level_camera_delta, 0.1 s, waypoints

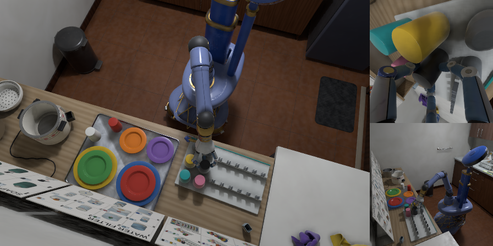R 102 1203 241, 4 83 -56, 84 28 47, 48, tips 0 -35 146, 23 13 144, -31 17 146. Base. Camera 1282, 1 94 34, 100 -1 0

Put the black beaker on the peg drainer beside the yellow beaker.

R500500500500500500486t500501500i500500500m501498500 B500500500
